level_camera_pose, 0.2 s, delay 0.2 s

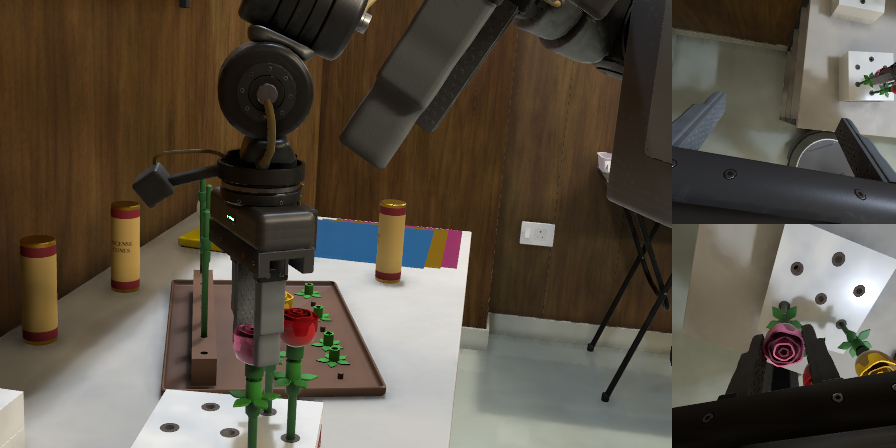R -51 269 672, 1 100 0, -46 0 89, 35. L 34 42 385, -48 87 13, 27 0 96, 110. Base. Camera 451, 1 24 97, 100 -6 0
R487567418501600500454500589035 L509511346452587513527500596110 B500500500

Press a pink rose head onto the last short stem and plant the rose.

R487568418501600500454500589046
